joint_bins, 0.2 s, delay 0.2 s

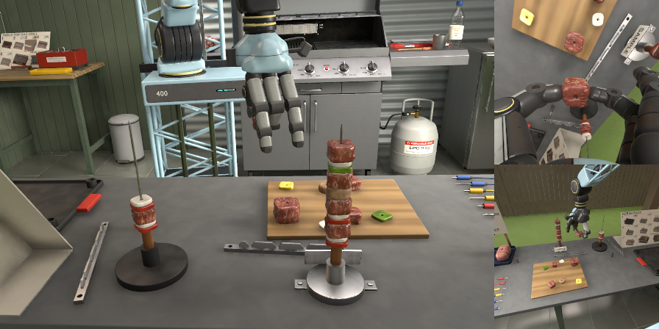R joints -18 30 2 96 0 54 4, 709 230 1037, 0 1 -100, 96 27 0, 33, tips 0 -31 157, 30 94 176, 0 25 160, -30 95 176. Torso joints 501. Base. Camera 1487 181 1278, -92 1 -38, 3 100 -5

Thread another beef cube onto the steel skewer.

143 129 130 116 125 139 98 30 128 128 128 128 128 128 128 128 128 128 128 128 128 128 128 128
